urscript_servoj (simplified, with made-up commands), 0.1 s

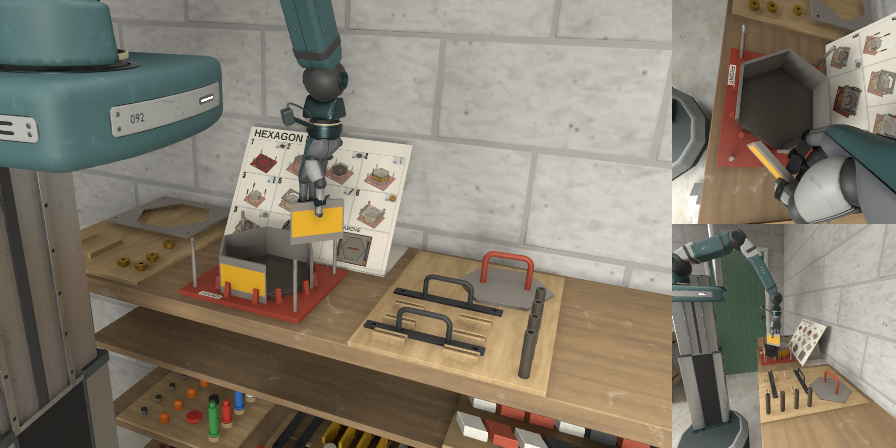R joints -77 61 92 28 -55, 188 465 201, 41 -44 -80, -54 59 -60, 0, tips 19 59 115, 23 71 98, 5 74 105. Torso joints 964. Base. Camera 476 -495 553, -25 90 -35, 96 27 3
servoj([-1.3411, 1.0568, 1.5996, 0.4810, -0.9684])
rq_move(255)
set_thumb([0.019, 0.059, 0.115])
set_index([0.023, 0.071, 0.098])
set_middle([0.005, 0.074, 0.105])
set_torso([0.964])
set_base([0.000, 0.000, 0.0000])

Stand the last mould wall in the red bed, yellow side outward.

servoj([-1.3994, 1.0399, 1.6509, 0.4469, -1.0759])
set_thumb([0.022, 0.072, 0.105])
set_index([0.023, 0.069, 0.099])
set_middle([0.005, 0.071, 0.105])
